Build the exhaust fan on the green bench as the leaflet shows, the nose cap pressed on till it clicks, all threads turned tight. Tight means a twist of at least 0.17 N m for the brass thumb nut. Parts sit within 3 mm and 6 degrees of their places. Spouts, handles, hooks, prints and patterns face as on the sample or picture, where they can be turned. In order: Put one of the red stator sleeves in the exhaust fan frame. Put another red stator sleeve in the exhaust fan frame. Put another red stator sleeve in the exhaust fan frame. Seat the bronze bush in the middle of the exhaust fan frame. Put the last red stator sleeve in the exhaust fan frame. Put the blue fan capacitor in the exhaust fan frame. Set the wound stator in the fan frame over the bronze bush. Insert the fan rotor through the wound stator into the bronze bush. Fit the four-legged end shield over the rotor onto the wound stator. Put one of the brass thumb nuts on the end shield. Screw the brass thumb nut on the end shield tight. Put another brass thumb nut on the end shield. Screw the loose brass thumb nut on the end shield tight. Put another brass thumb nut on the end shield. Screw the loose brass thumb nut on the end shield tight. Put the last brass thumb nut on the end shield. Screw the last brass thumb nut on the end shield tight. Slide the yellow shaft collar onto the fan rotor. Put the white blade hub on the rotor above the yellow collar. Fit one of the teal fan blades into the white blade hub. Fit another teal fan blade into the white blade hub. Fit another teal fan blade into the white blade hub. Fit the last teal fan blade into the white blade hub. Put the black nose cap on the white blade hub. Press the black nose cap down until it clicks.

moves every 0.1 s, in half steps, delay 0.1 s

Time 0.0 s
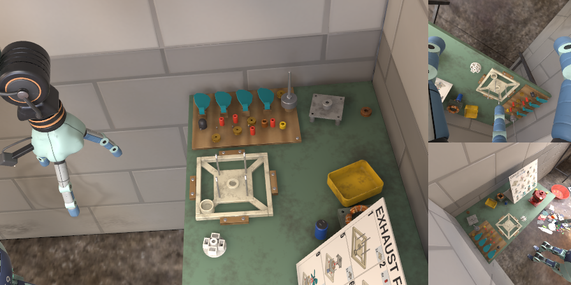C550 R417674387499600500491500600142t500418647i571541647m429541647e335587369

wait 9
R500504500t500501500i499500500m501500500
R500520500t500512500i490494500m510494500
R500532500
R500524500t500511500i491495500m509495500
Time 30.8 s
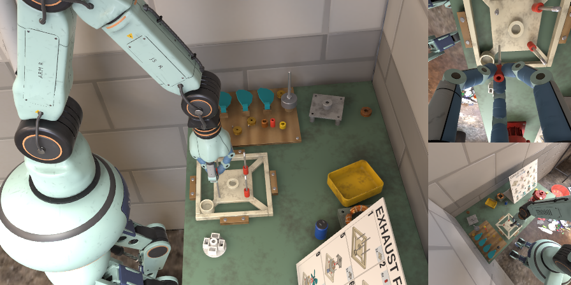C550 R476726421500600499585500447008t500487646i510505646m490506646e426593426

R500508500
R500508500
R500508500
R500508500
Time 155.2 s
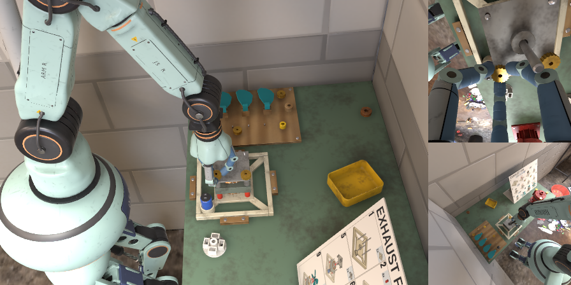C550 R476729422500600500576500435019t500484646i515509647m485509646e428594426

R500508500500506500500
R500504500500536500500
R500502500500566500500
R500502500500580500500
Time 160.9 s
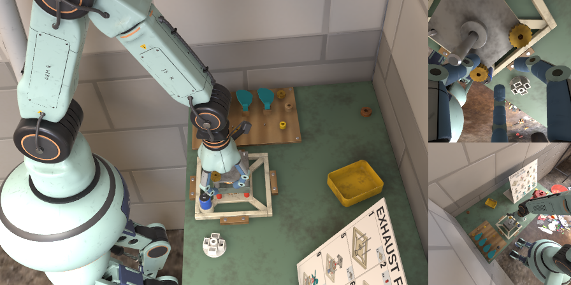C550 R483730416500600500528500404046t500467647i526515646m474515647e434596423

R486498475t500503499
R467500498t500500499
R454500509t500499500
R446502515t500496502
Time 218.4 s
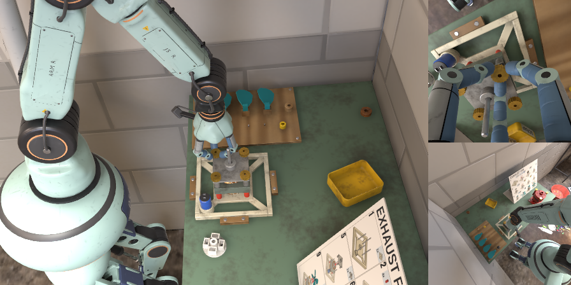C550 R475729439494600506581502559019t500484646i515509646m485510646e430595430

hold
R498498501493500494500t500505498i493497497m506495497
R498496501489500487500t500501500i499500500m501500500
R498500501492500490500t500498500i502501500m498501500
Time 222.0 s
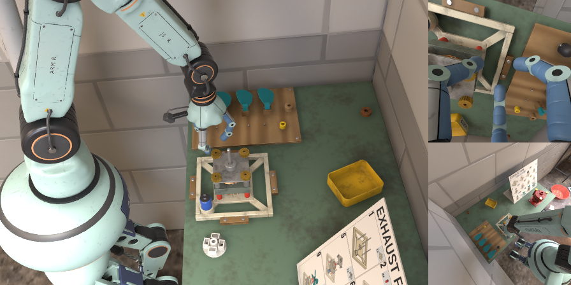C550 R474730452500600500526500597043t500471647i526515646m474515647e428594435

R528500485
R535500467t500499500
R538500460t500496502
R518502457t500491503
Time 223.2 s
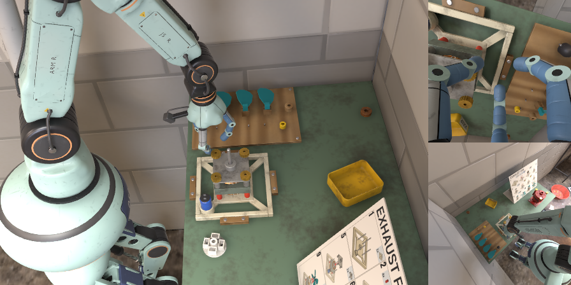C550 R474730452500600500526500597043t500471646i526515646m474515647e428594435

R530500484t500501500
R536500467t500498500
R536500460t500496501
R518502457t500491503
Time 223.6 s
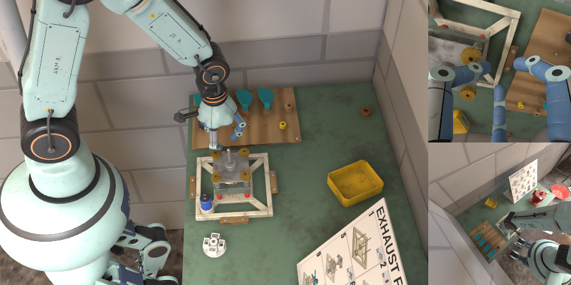C550 R481730447500600500526500597038t500478644i526515646m474515647e432596434

R492502462t500489504
R473500487t500490503
R469500514t500496501
R464500529t500501499
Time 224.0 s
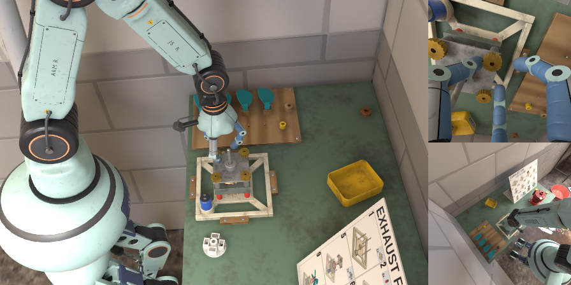C550 R478730444500600500526500597048t500463648i526515646m474515647e430595433

R461500537t500506498
R482500543t500511498
R510500541t500510498
R525500514t500503500
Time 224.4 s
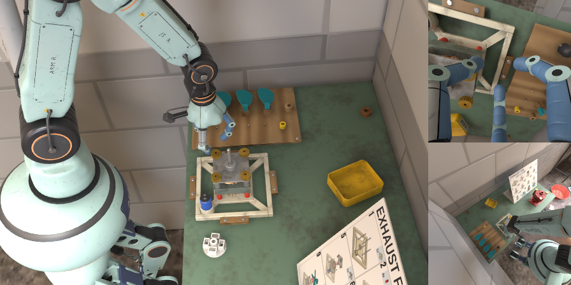C550 R474730452500600500526500597043t500471646i526515646m474515647e428594435

R528500485
R535500467t500499500
R538500460t500496501
R518502457t500491502
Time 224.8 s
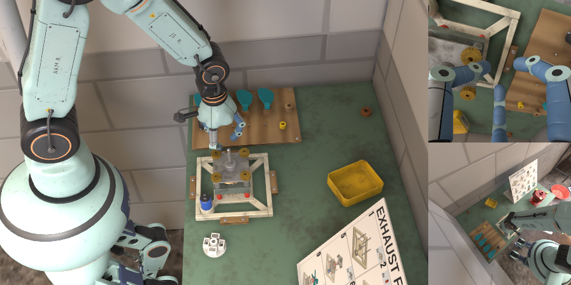C550 R481730447500600500526500597038t500478644i526515646m474515647e432596434

R492502462t500489503
R473500487t500490502
R469500514t500496501
R464500529t500501500
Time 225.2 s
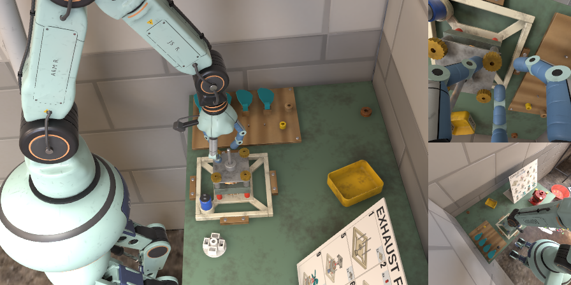C550 R478730444500600500526500597048t500463648i526515646m474515647e430595433

R461500537t500506499
R482500543t500511498
R508500542t500510498
R525502514t500503499
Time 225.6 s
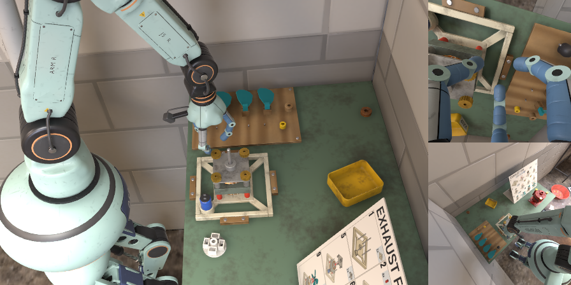C550 R474730452500600500526500597043t500471646i526515646m474515647e428594435

R530500484
R534500465t500499500
R538500460
R518502457t500491503
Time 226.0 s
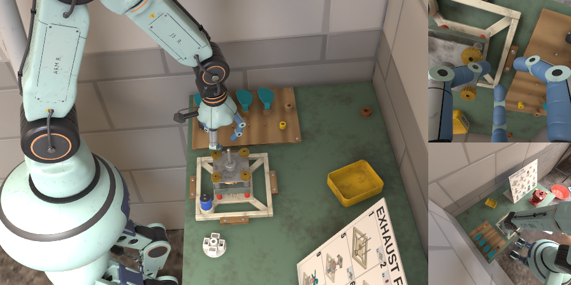C550 R481730447500600500526500597038t500478644i526515646m474515647e432596434

R492502462t500489504
R473500487t500490503
R469498514t500496501
R465500531t500502500
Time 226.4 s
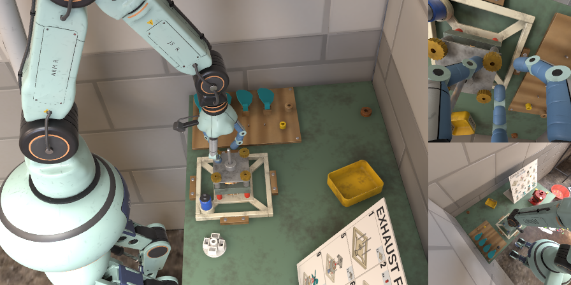C550 R478730443500600500526500597048t500464648i526515646m474515647e430595433

R460500530t500507499
R470500501t500511498
R490500468t500510497
R512500459t500503499
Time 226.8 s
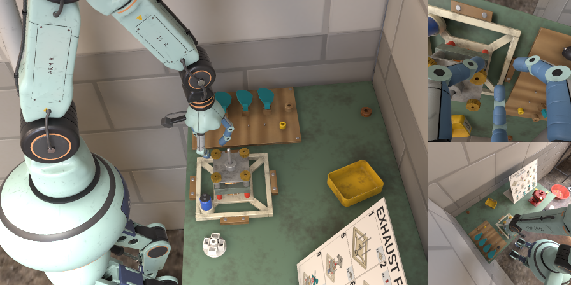C550 R472730444500600500526500597043t500471647i526515646m474515647e427593432

R525500471t500499500
R520500486t500498501
hold
hold
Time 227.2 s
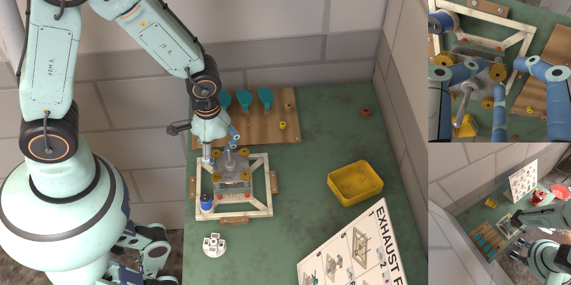C550 R476730440500600500526500597043t500470647i526515646m474515647e428594431

hold
R513500506
R522500513
R511502522
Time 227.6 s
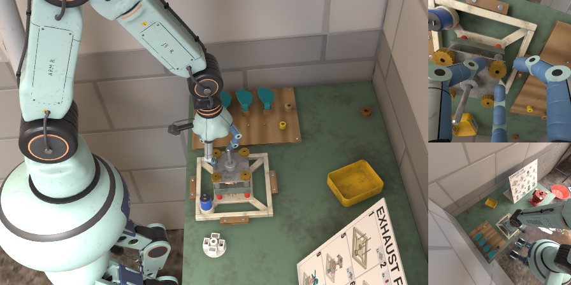C550 R478730441500600500526500597044t500470647i526515646m474515647e430595432

R491500527
R472500532t500502499
R463500538t500507498
R481500544t500510498
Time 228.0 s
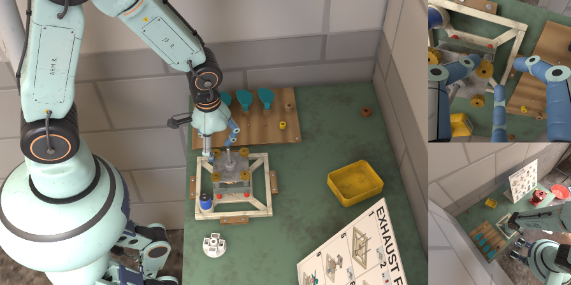C550 R473730447500600500526500597047t500465648i526515646m474515647e428594434

R507500540t500509498
R525500514t500502499
R530500484t500499500
R535500467t500498501
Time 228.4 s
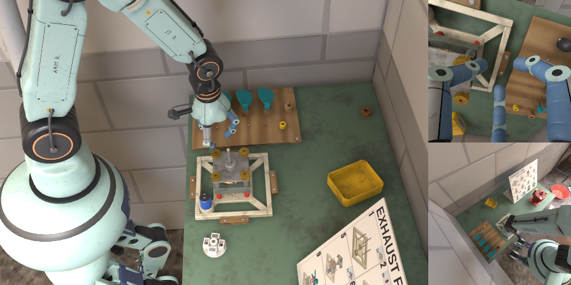C550 R477730451500600500526500597040t500475645i526515646m474515647e430595435

R536500460t500495502
R518502457t500490503
R494502462t500488504
R475500486t500489503
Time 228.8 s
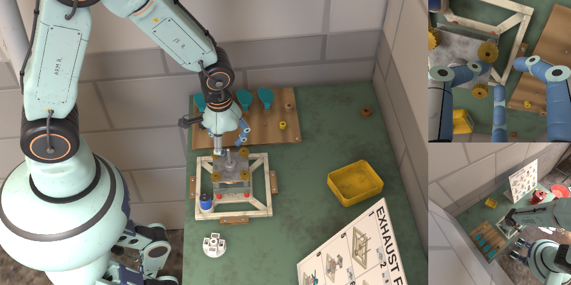C550 R481730443500600500526500597043t500471647i526515646m474515647e432596432

R469500514t500497501
R462500530t500502499
R461500537t500506498
R482500543t500511497
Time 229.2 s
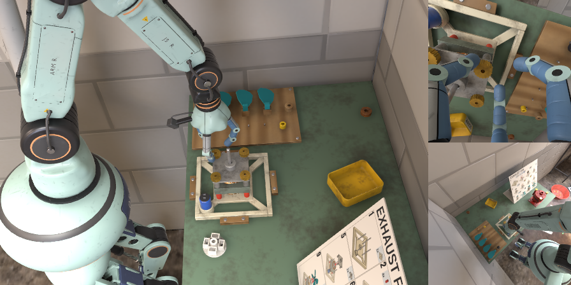C550 R473730447500600500526500597048t500464648i526515646m474515647e428594434

R509500539t500510498
R524500512t500503500
R528500485t500499500
R535500467
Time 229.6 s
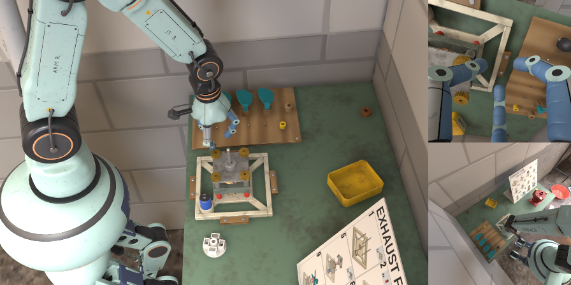C550 R477730451500600500526500597040t500475645i526515646m474515647e430595435

R538500460t500495501
R518502457t500491503
R492502462t500489504
R475500486t500490503
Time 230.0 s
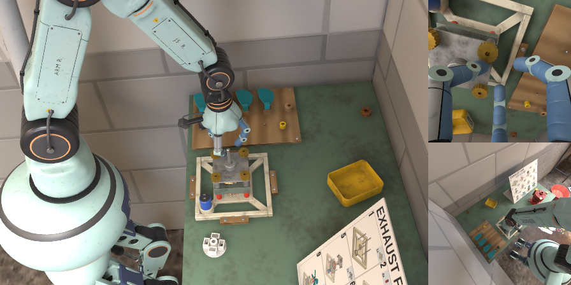C550 R481730443500600500526500597043t500471646i526515646m474515647e432596432

R469498514t500497501
R465500531t500502500
R462502536
R482500543t500511498
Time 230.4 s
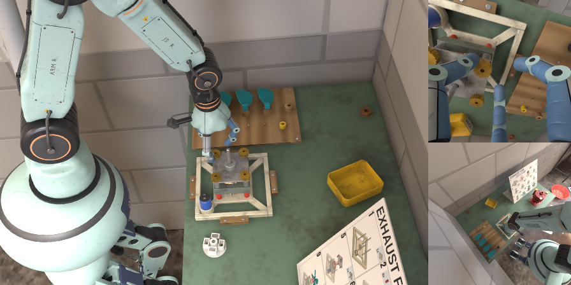C550 R473730447500600500526500597048t500463648i526515646m474515647e428594434

R507500540t500511497
R523500515t500503499
R530500484
R536500467t500498500
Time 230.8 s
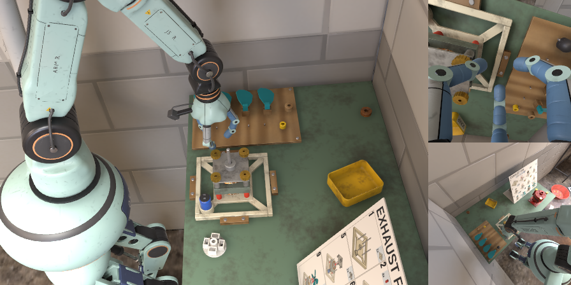C550 R477730451500600500526500597041t500475646i526515646m474515647e430595435

R539500461t500496501
R518502457t500491503
R493502460t500489504
R475500486t500492502
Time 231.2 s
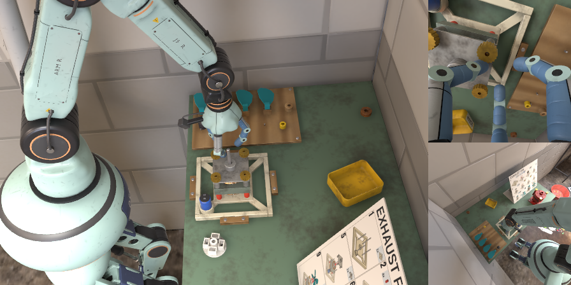C550 R481730442500600500526500597043t500471647i526515646m474515647e432596432

R470498516t500498500
R463500532t500501499
R461500537t500507498
R480500542t500512498
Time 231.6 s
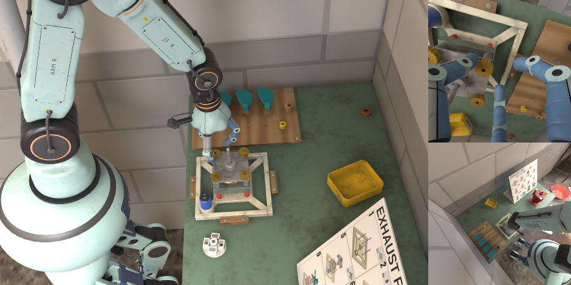C550 R473730447500600500526500597048t500463648i526515646m474515647e428594434

R508500542t500511498
R525500514t500503500
R530500484t500499500
R535500467
